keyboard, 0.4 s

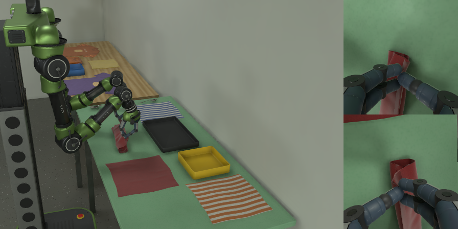R -209 927 1696, -24 97 -6, -94 -25 -22, 0, tips 0 -5 142, 12 6 144, -12 5 145. L -274 928 1922, -24 97 -8, 92 26 30, 0, tips 0 5 142, 12 -7 145, -12 -7 144. Base. Camera 1014, 1 43 90, 100 -3 0

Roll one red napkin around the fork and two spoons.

R> d11 f15 w2 k1 j5 L> d10 f15 w3 k2 j5
